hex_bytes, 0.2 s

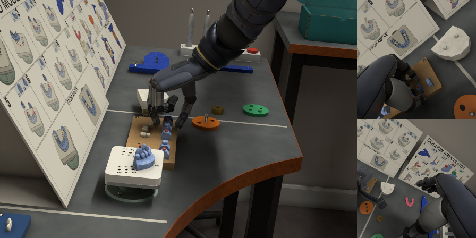R 129 161 1171, 0 100 0, -98 0 17, 96, tips 15 -12 123, 21 106 124, 4 106 125, -13 107 122, -28 104 102. L 18 442 1045, -2 100 0, 100 2 -6, 15, tips 15 -26 124, 15 -67 125, 7 -43 75, -10 -40 66, -21 -39 60. Camera 472, 3 39 92, 100 -9 0

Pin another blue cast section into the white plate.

8008008008008008000008008008008008008008008008008008008008008008007FD80180A800800800D96800800800800800800800800800800800800800800800
